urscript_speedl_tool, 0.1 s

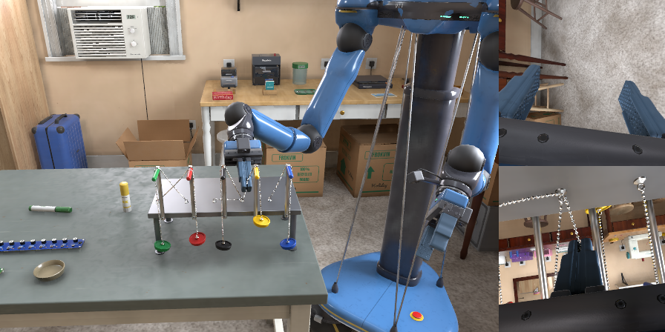R -9 443 892, 10 56 -82, 99 1 13, 2. L 378 498 703, -48 64 -59, 12 72 68, 94. Camera 636, 0 40 92, 100 0 0

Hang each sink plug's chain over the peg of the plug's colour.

speedl(in_tool([0.014, -0.003, -0.055, 0.00, 0.00, 0.00]), a=5) # right
rq_move(254) # right
speedl(in_tool([0.000, 0.000, 0.000, 0.00, 0.00, 0.00]), a=5) # left
rq_move(0) # left
